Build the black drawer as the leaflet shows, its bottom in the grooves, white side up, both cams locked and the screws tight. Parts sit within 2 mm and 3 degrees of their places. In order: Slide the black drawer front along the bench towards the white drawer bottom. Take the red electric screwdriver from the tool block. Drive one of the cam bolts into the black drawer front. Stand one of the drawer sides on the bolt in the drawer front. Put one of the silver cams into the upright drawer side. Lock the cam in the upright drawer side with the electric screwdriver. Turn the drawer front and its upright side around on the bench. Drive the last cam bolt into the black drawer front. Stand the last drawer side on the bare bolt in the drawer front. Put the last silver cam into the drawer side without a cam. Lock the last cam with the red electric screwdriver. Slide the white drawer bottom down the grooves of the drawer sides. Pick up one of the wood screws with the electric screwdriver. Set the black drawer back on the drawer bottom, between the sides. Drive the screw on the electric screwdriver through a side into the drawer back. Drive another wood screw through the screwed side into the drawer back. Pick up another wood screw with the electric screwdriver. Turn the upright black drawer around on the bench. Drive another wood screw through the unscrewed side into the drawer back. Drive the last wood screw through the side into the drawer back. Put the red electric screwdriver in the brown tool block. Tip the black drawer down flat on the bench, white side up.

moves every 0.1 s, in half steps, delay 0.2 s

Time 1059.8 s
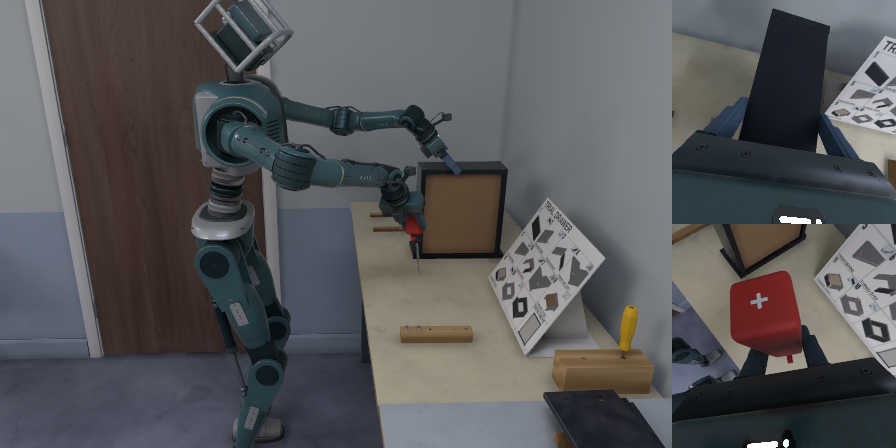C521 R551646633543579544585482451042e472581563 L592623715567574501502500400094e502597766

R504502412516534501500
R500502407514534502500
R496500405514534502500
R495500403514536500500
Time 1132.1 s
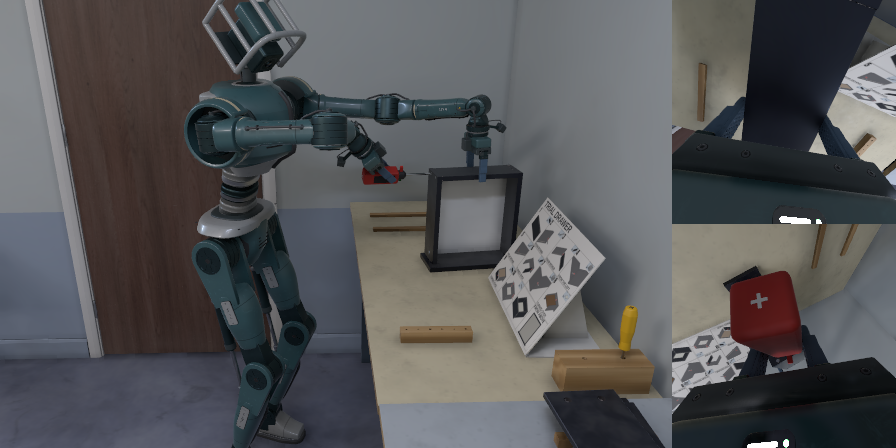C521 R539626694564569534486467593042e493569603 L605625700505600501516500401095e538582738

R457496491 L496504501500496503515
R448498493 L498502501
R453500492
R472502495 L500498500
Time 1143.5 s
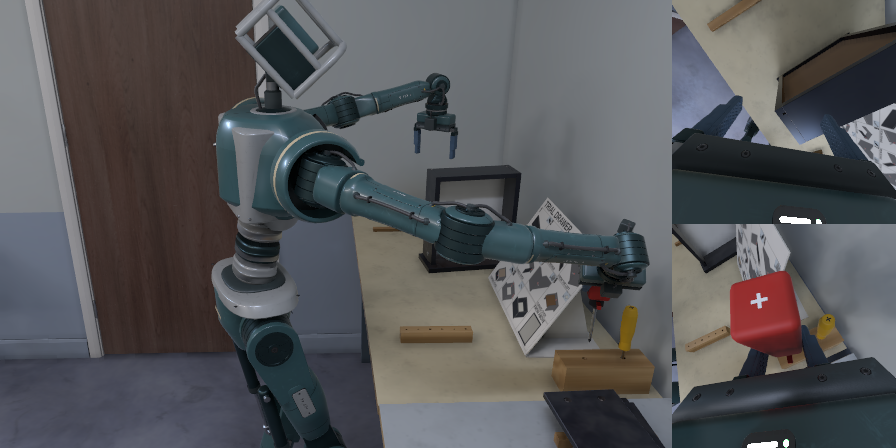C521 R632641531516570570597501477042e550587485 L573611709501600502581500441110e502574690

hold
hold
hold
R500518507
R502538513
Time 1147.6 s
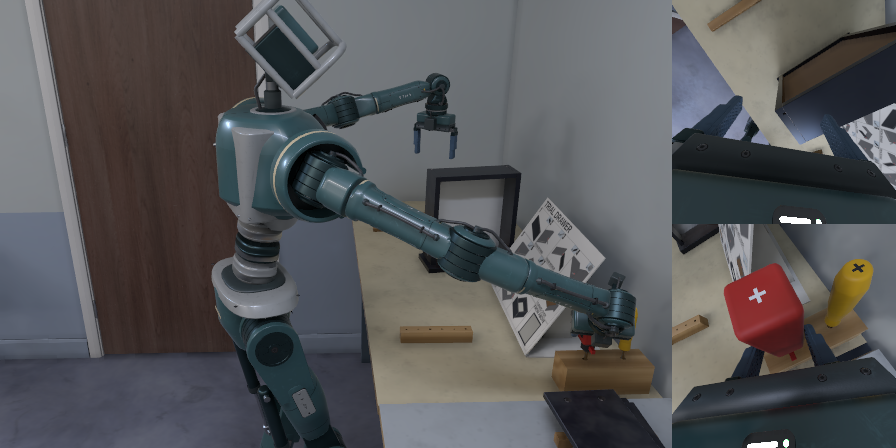C521 R633667533515570570597502477063e555600496 L573611709501600502581500441110e502574690

R497490492
R494474475
R492460461
R490456458
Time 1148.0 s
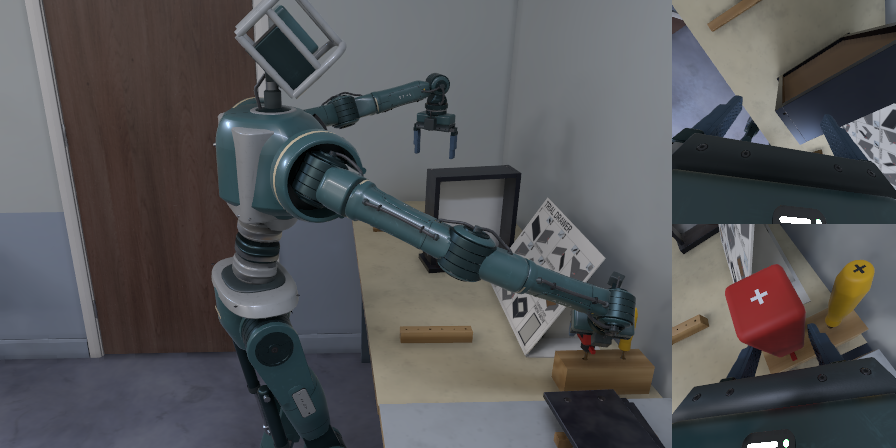C521 R632665532515570570597502477064e554599494 L573611710501600502581500441110e502574690

R491450460
R491440460
R491428467
R493418476
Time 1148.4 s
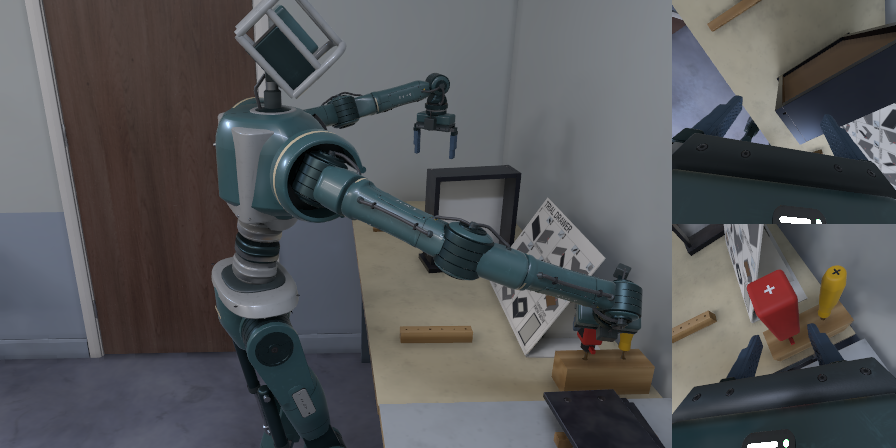C521 R631655523515570570597502477064e550593486 L573611710501600502581500441110e502574690

R495432486
R498458494
R499484498
R502494499
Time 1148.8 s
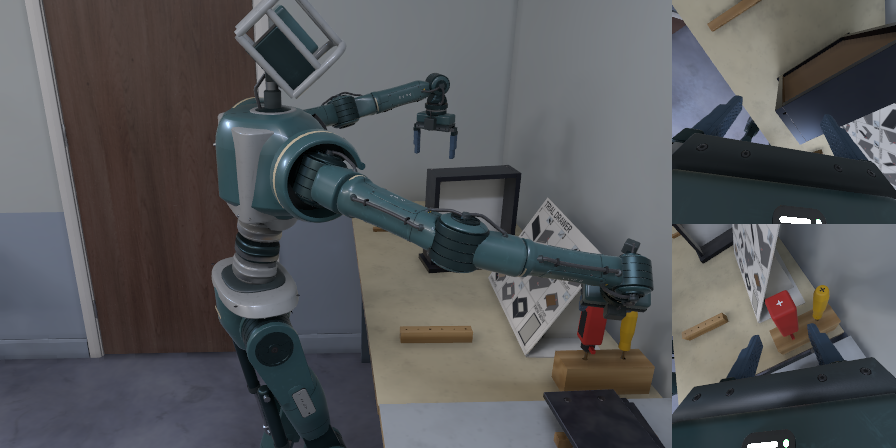C521 R629641519516570570597502477064e547588481 L573611710501600502581500441110e502574690

hold
hold
hold
hold
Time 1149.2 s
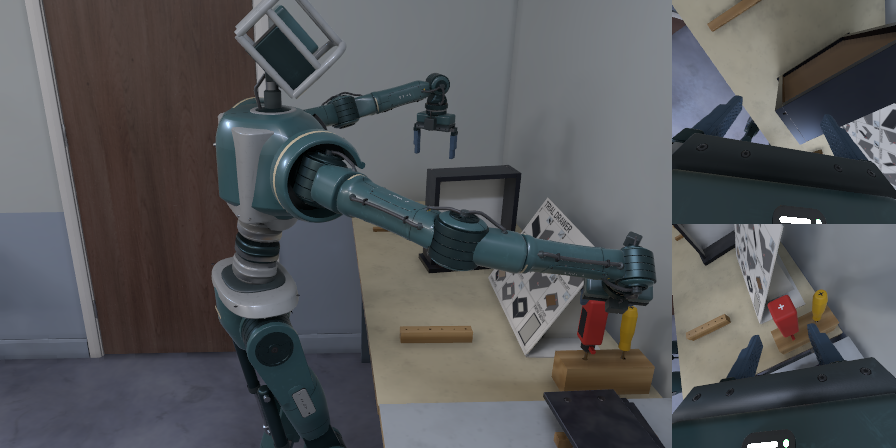C521 R630639518515570570597502477064e547587481 L573611709501600502581500441110e502574690

hold
R498502501
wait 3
R492478496 L473500490
R483454493 L445498478
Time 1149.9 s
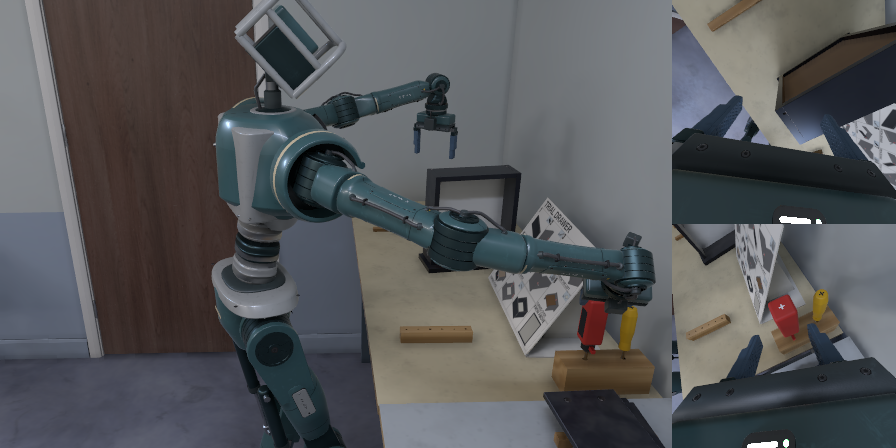C521 R629640519515570570597502477064e547587480 L573611710501600502581500441110e502574690

R469448488 L426496471
R449460480 L420496466e415504560
R435472470 L429500469e424488549
R425476467 L457500481
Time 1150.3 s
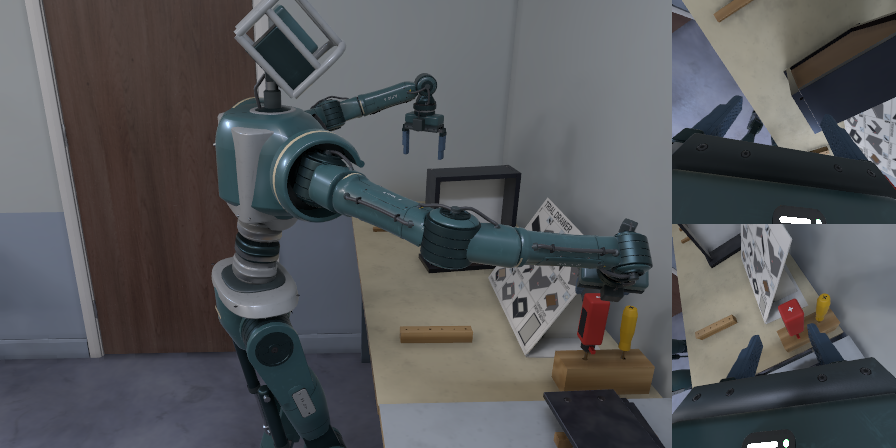C521 R623631516516570570597502477064e540583473 L560611704502600503581500441110e487578703

R440482474
R469494488
hold
hold
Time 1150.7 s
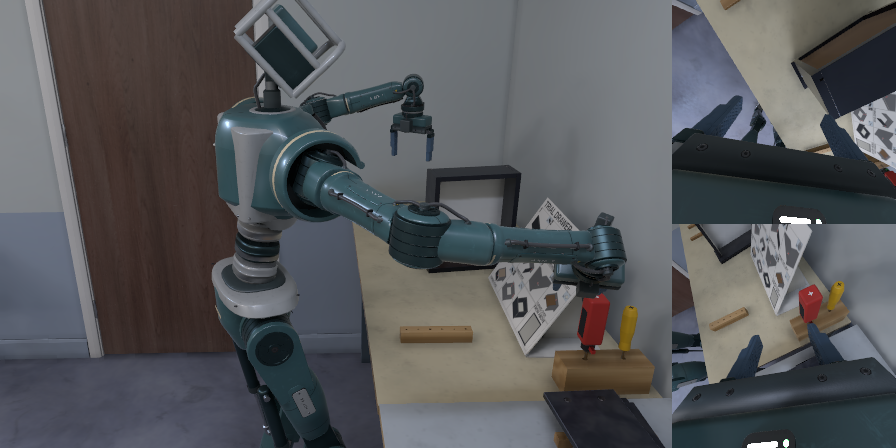C521 R611627511516570570597502476064e528579464 L555611702501600502581500442110e481577706

hold
B500501500
R500500500499500498500 B501503500
B502506500
B504509500
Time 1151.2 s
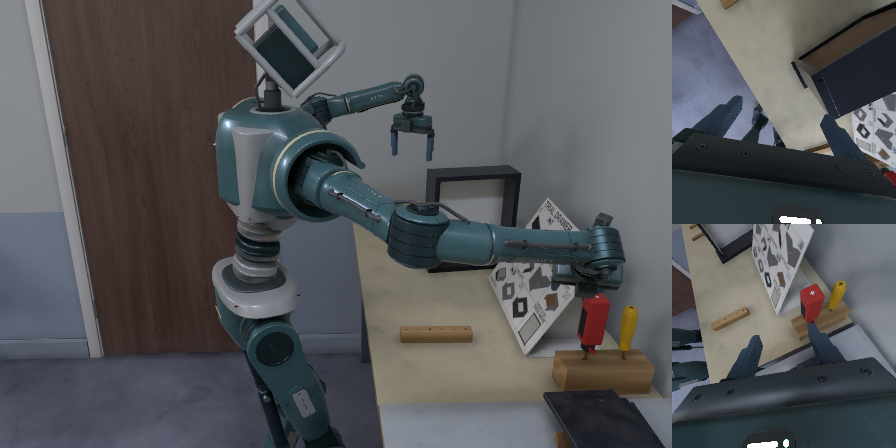C521 R611627511515569570597502477064e528579465 L555611702501600502581500441110e481577706

B505513500
B507516500
B508519500
B509522500
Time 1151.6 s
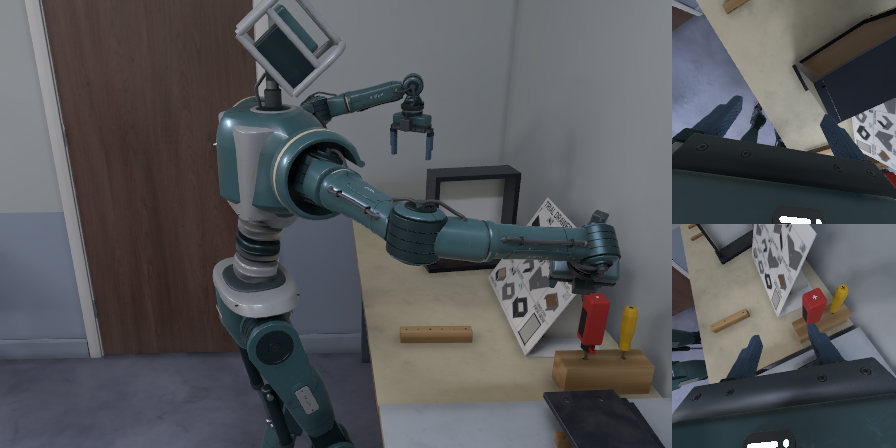C521 R611627516516570570597501477064e528579470 L555611706501600502581500441110e481577712

B510525500
B511527500
B512530501
B513532501
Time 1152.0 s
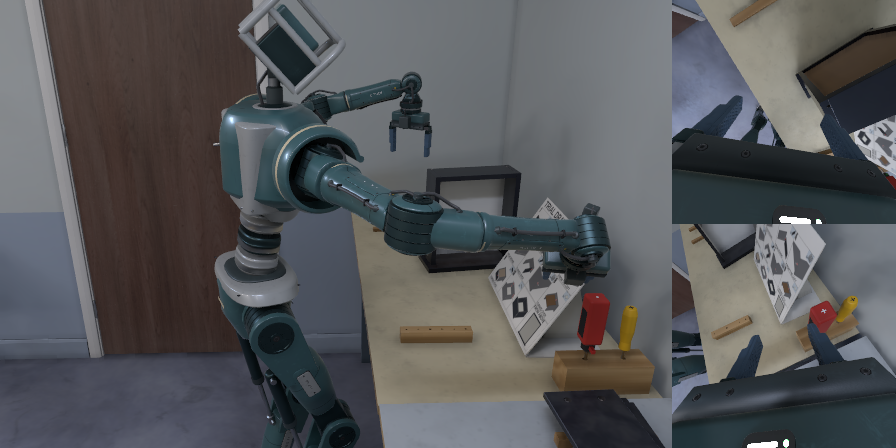C521 R611627526516570570597501477064e528579481 L554611717501600502581500441110e481577723

B514534500
B514535500
B515537500
B516538501
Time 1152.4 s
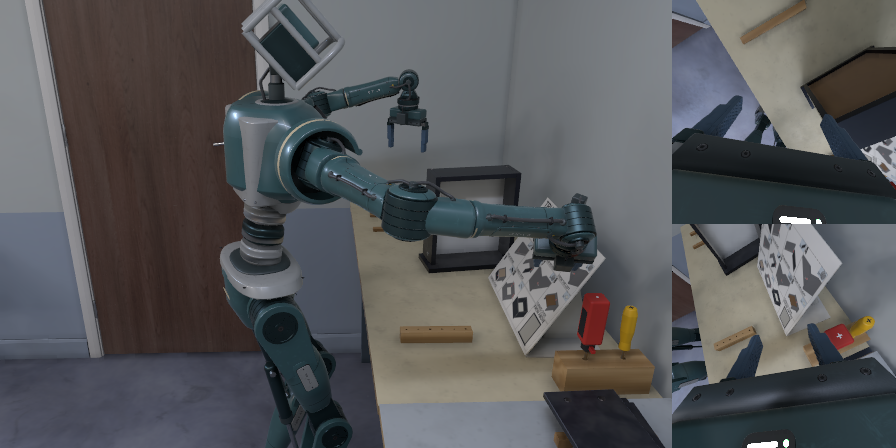C521 R611627541516570570597501477064e528579497 L554611732501600502581500442110e481577738

B516539500
B516540500
B516540500
B516540501
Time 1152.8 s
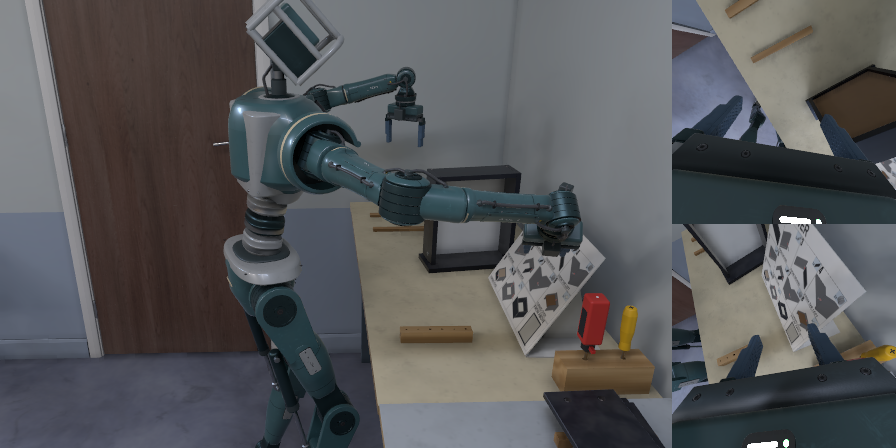C521 R610627559516570570597501477064e528579515 L554611750501600502581500442110e480577756

B516540501
B516540500
B516538500
B515537500
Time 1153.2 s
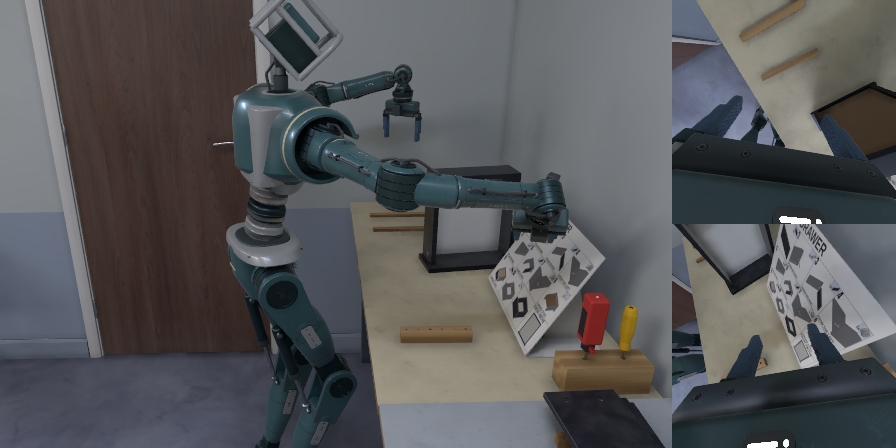C521 R610627578516570570597501477064e527579533 L553611769501600502581500442110e480577775

B515536500
B514535500
B513533501
B512531501
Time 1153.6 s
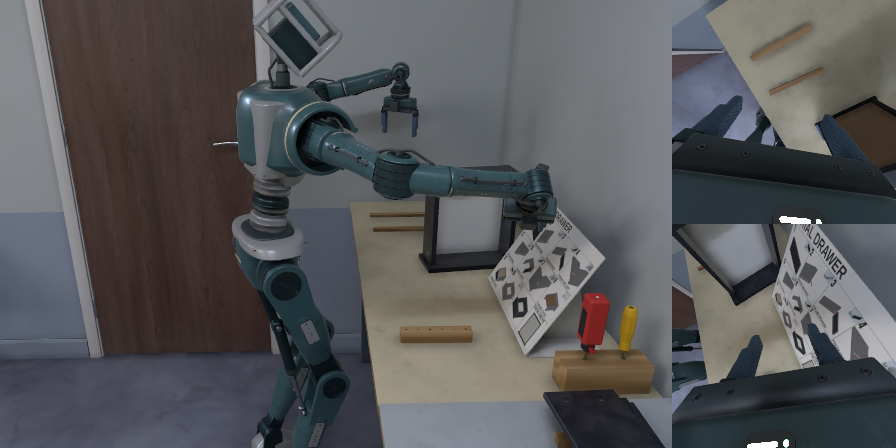C521 R610627595516570570597501477064e527579550 L553611786501600502581500442110e479577791

B512528500
B511525500
B509523500
B508521500
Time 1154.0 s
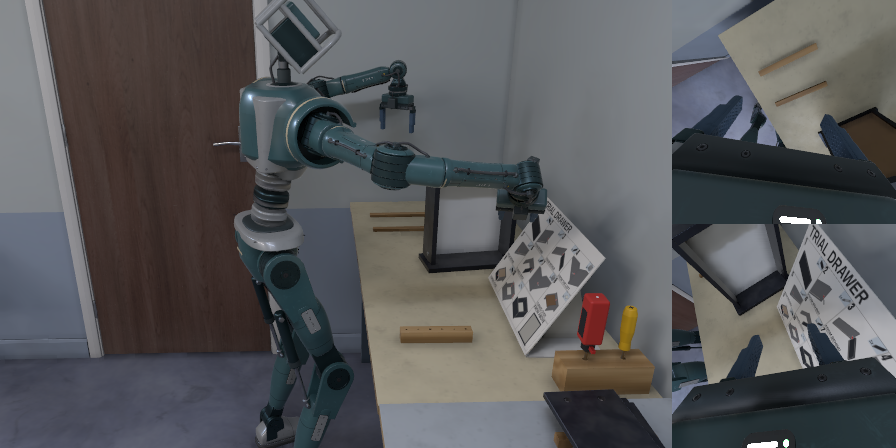C521 R610627609516570570597501477064e527579564 L552611800501600502581500442110e479577805

B507518500
B506514500
B504510500
B503507500
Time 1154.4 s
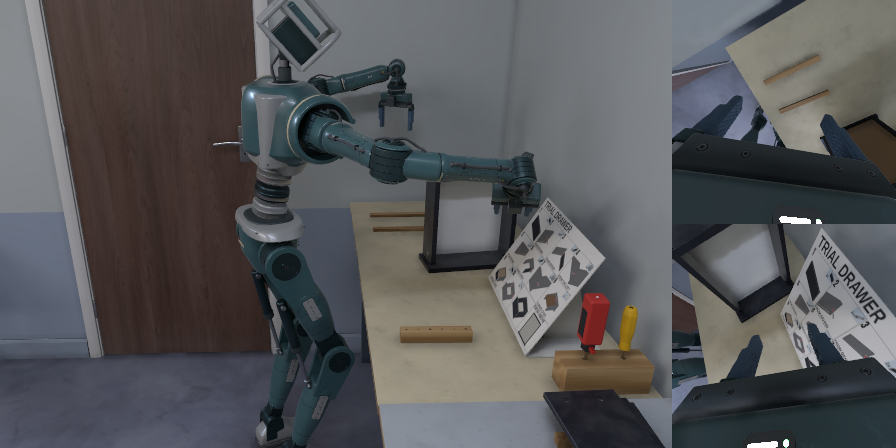C521 R609627618516570570597501477064e527579572 L552611809501600502581500442110e479577813

B502504500
hold
hold
hold
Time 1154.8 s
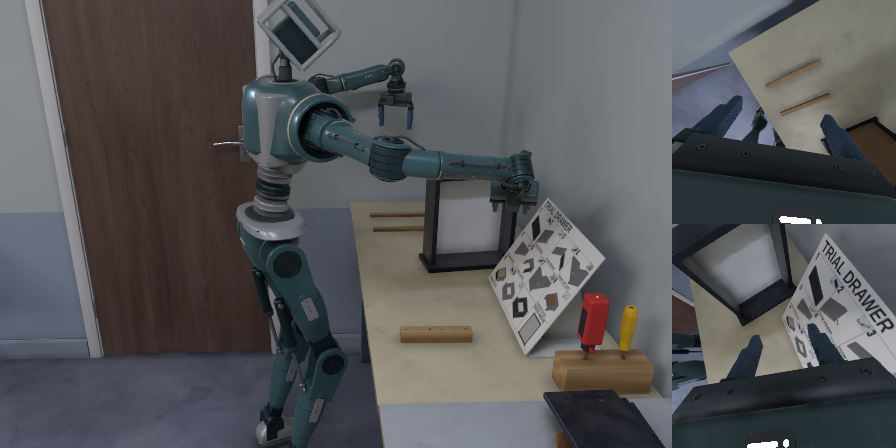C521 R609627621516570570597501477064e527579574 L552611812501600502581500442110e479577815

hold
hold
R500468532500488493486
R499434562500476483500
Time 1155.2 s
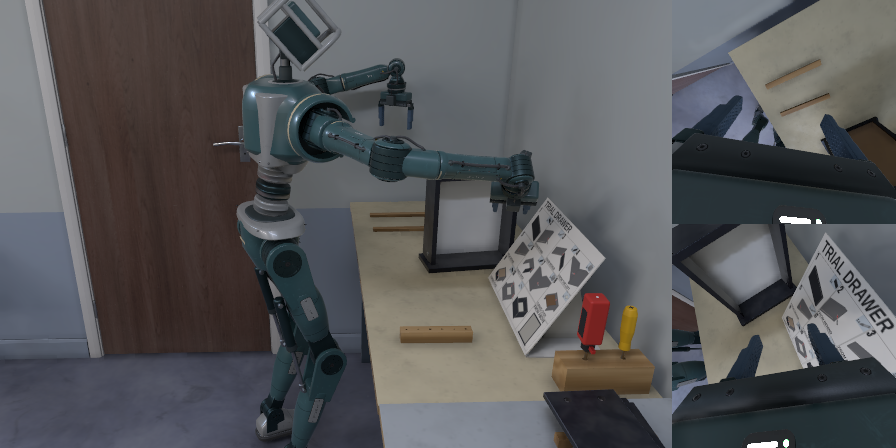C521 R609627621516570570597501477064e527579574 L552611812501600502581500442110e479577815

R499420579502472479500
R495422579502472479500
R493426581504472478500
R490430580505472477500
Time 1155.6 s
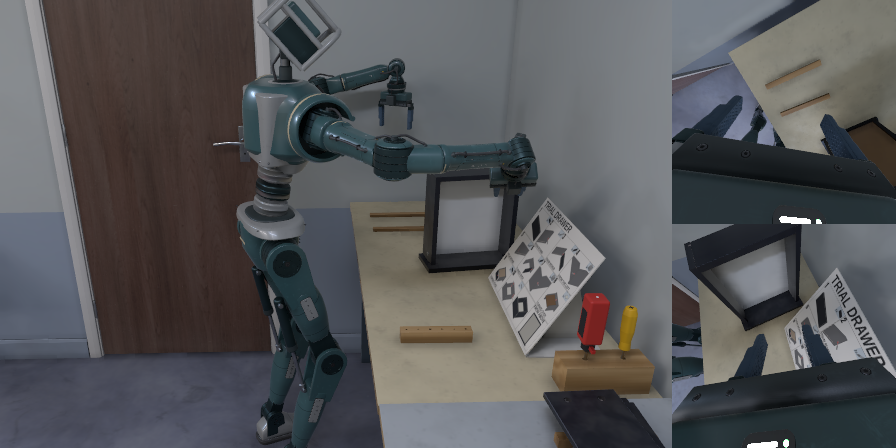C521 R609614634512568573599490493050e530578576 L552611812501600502581500442110e479577815

R488436580508472477500
R484440578510474476500
R481444577510476476500
R480448575512476475500
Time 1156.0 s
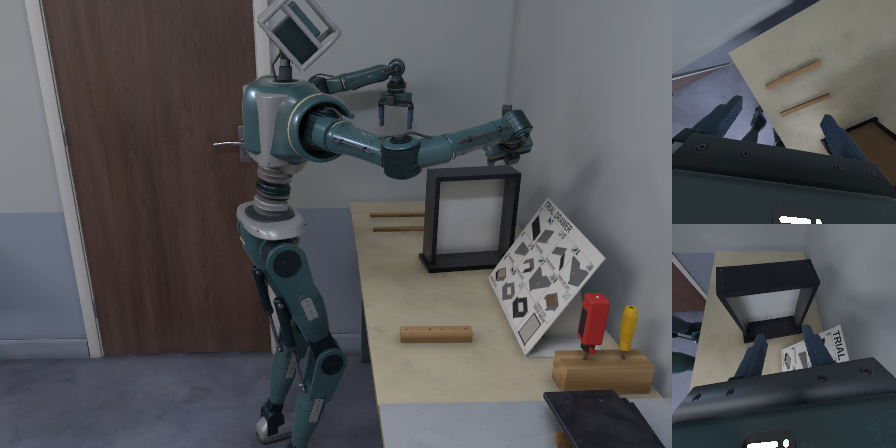C521 R607600651507563578596473512050e535579580 L552611812501600502581500442110e479577815

R479454574513476474500
R478460569514480475500e514494510
R475464564516482474500
R473468563518484473500
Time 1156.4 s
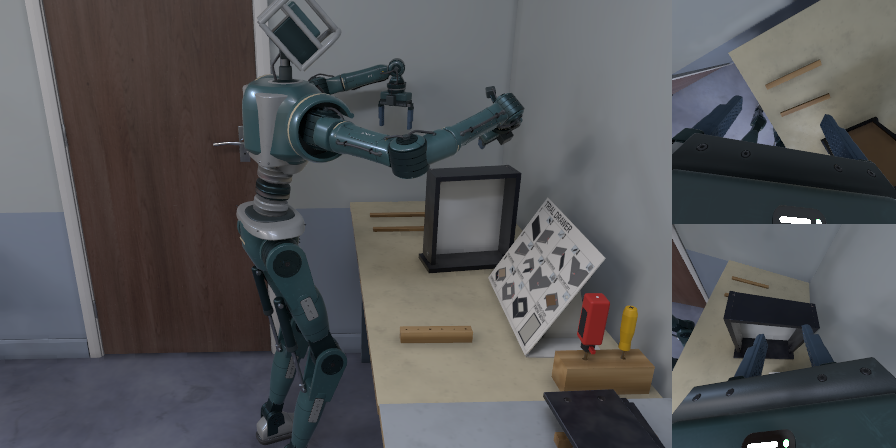C521 R603589667505555584585454525050e539578583 L552611812501600502581500442110e479577815

R476476556519486472500
R477480551518488470500
R478490542518492470500
R479498537520496469500
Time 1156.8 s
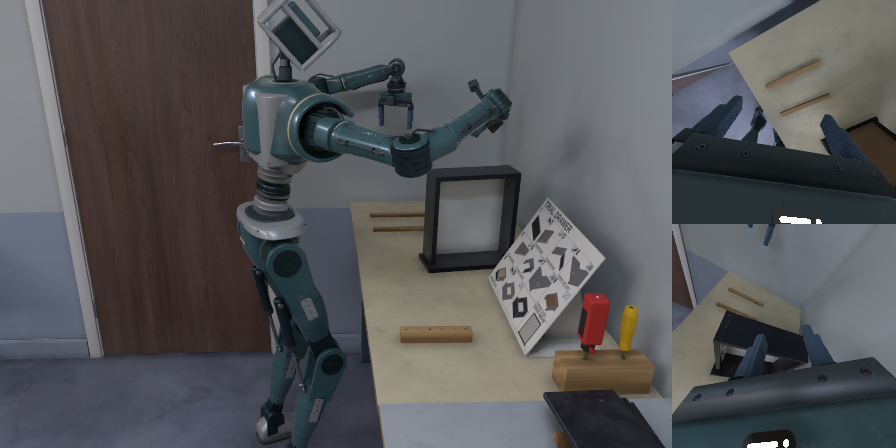C521 R598583680504543590571435527050e540579583 L552611812501600502581500442110e479577815

R482506527520500469500
R484514519518502470500
R489526508518504470500
R493538500517508468500
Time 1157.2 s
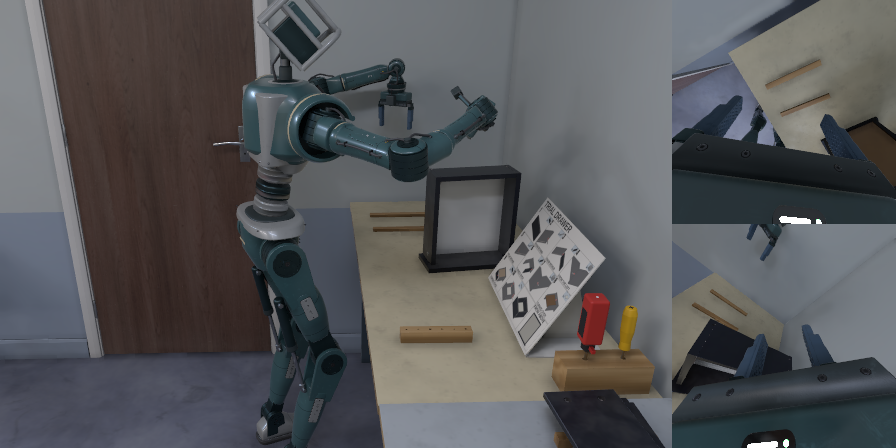C521 R594583687510528595553417519050e536582581 L552611812501600502581500442110e479577815

R498548490514514468500
R497554482511516470500
R500546483505512479500
R502534486502508486500
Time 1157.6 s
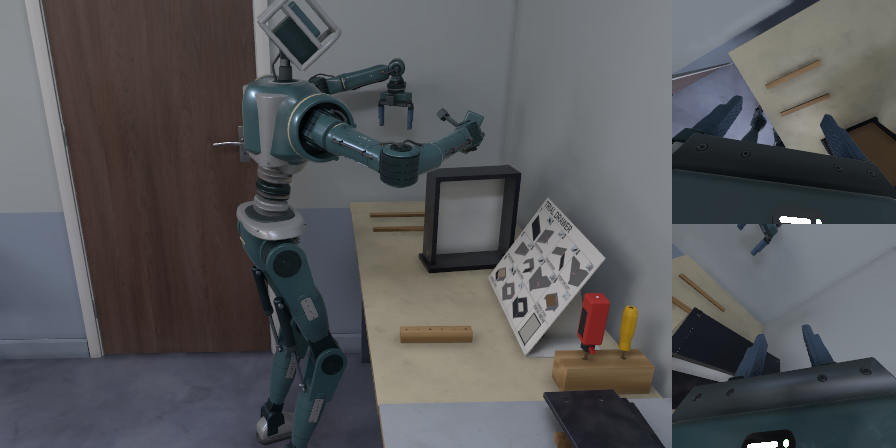C521 R592592686522514597534406506050e530583576 L552611812501600502581500442110e479577815

R502528489502506489500
R501528487501506492500
R501526487501508492500
R499526488501508492500
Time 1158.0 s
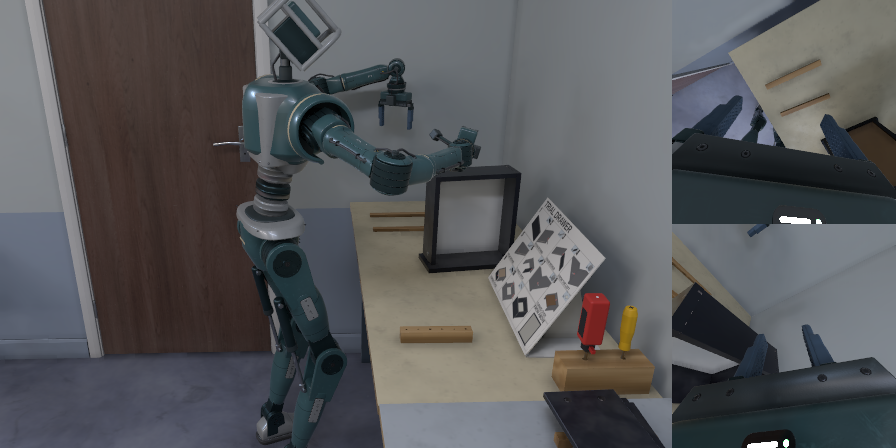C521 R592599683529509595524403502050e526589575 L552611812501600502581500442110e479577815

R501532484500508490500
R502550474500512486500
R503566463500516483500
R504580458499520481500
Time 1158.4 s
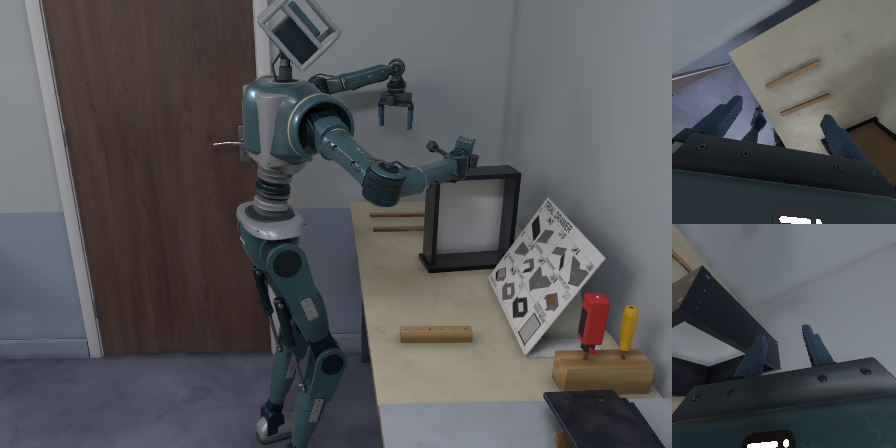C521 R592605680535506594516401500050e521598574 L552611812501600502581500442110e479577815

R508586460498522480500
R516568484497516485500e444610552
R523536518497508492500e493566546
R522512531e517530532
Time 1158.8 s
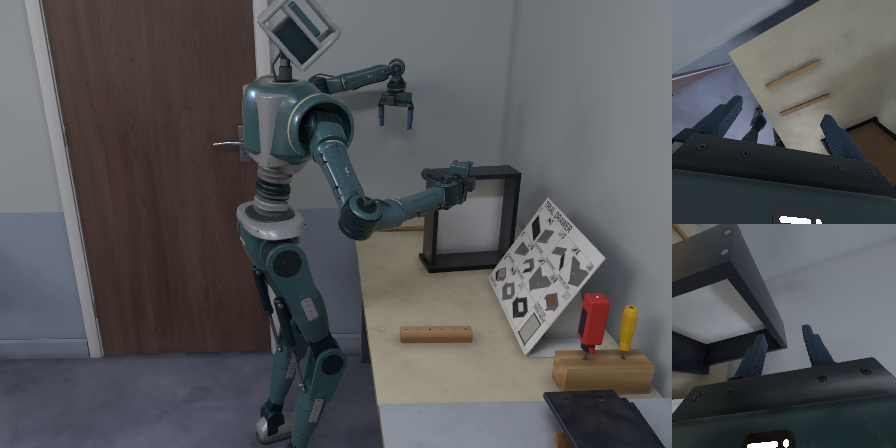C521 R593622672548501588502400500050e506623581 L552611812501600502581500442110e479577815

R512504521500502500500
hold
R501500502e499508506
Re497510507
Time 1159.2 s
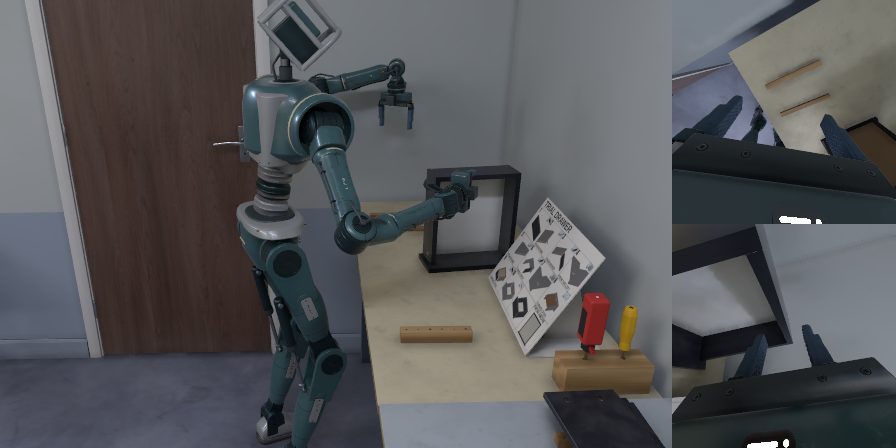C521 R597625677550500586500400500050e508627586 L552611812501600502581500442110e479577815

hold
hold
hold
hold
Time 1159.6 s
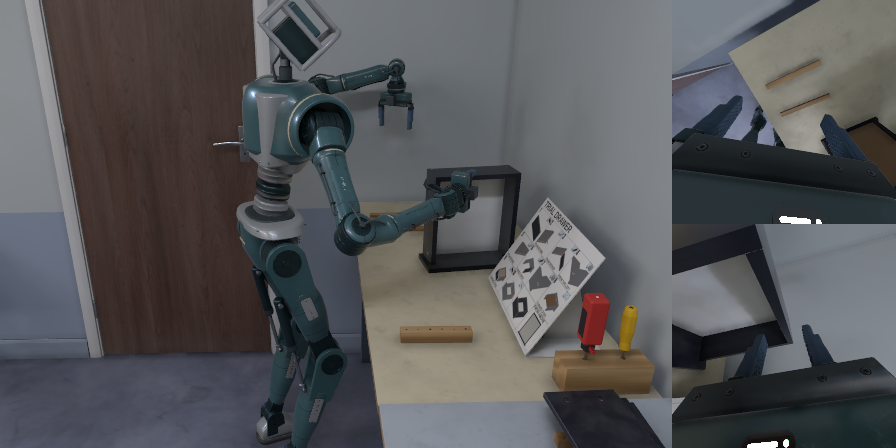C521 R597624677550500586500400500050e508628587 L552611812501600502581500442110e479577815

R509502523e514510517
R518502546e530522535
R523500557e537524542
R522500553500498500500e539514534
R522500545e538504527
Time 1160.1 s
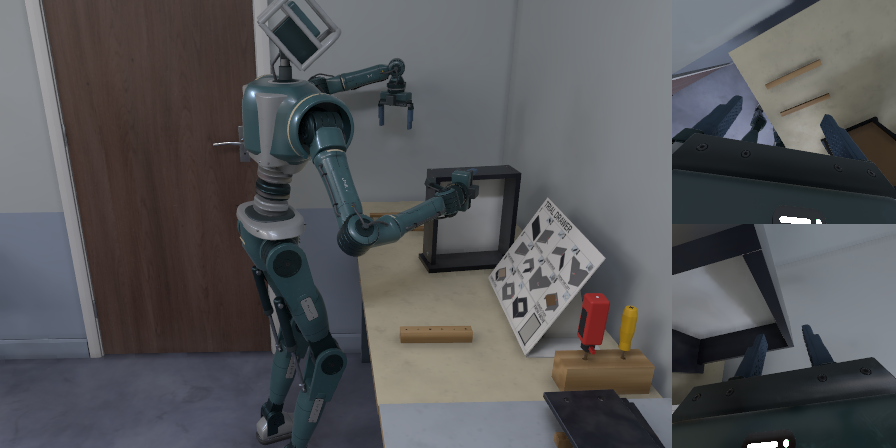C521 R599625684550500587500400500050e513632593 L552611812501600502581500442110e479577815

R522500538e533500523
R521500537e531500522
R519500533e528500519
R512500521e518498512
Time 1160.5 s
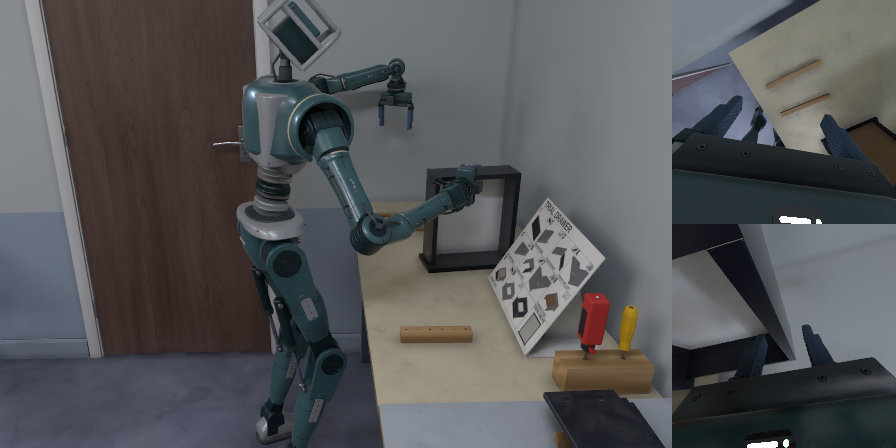C521 R604625693549500587500400500050e520633598 L552611812501600502581500442110e479577815

Re507498503
hold
R499500498500500500460
R500500500500500500460
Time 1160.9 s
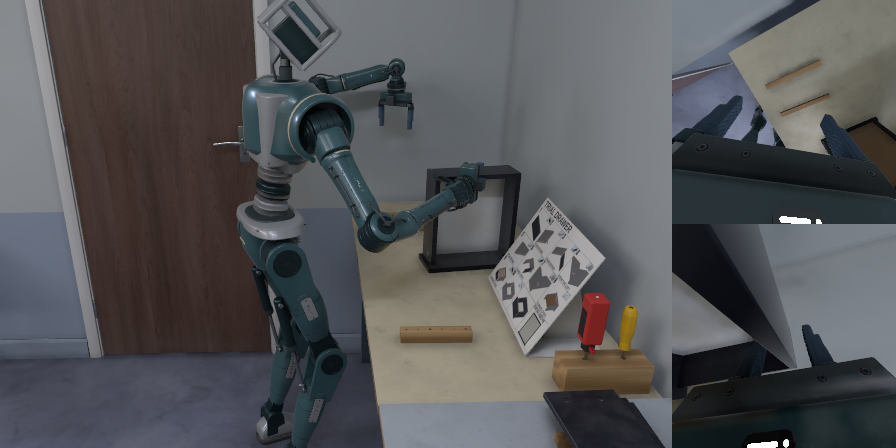C521 R606625697549500587500400500050e523632600 L552611812501600502581500442110e479577815

R500500500500500500460
R498500501500500500463
hold
hold
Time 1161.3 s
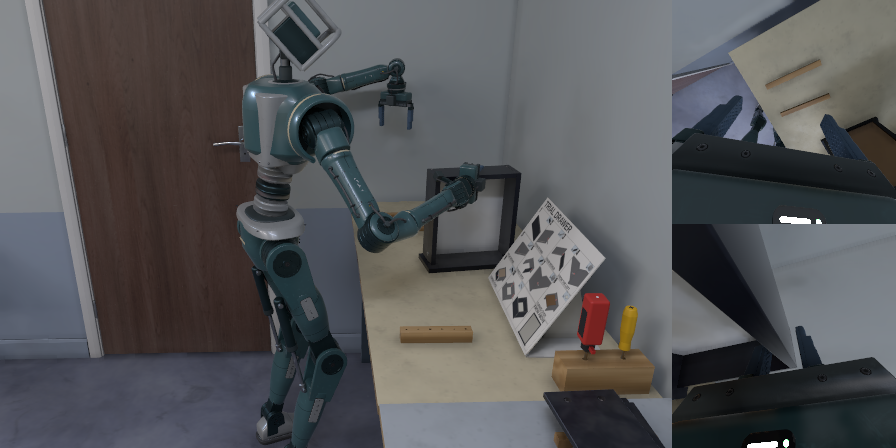C521 R606625697549500587500400500024e522632600 L552611812501600502581500442110e479577815

hold
hold
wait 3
R497492520494500499500
R495492538489500498500e546454485
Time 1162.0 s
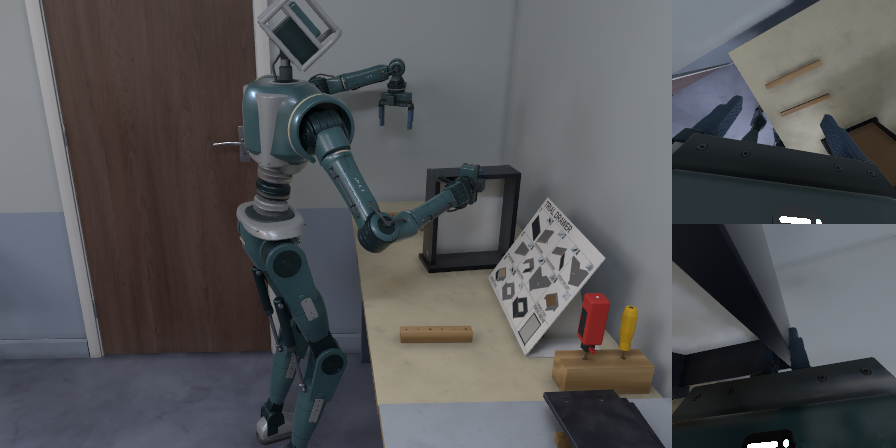C521 R606625697549501587500400501015e523632600 L552611812501600502581500442110e479577815

R492492545485498496500e547460497
R489492554482498495500e526504530
R486496564478498496500e512540562
R486500574475498496500
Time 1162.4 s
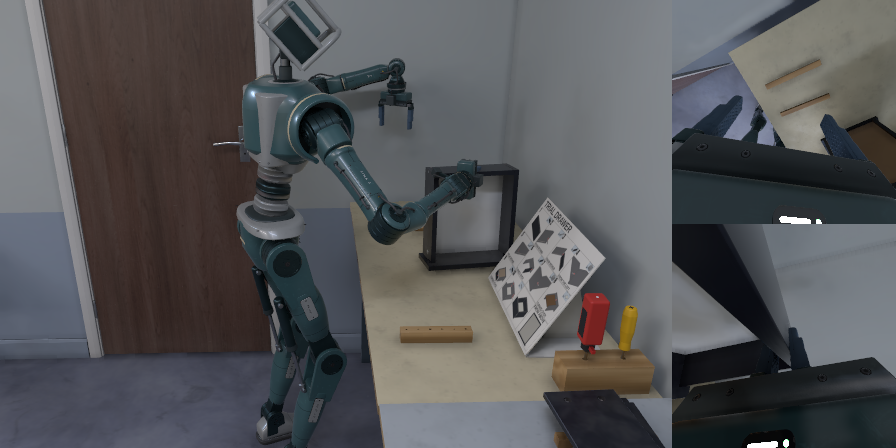C521 R605624704550508586499401510015e531626600 L552611812501600502581500442110e479577815

R486504574475498496500
R485508576475498496500
R485512576473498497500
R485516576473498497500e522508580
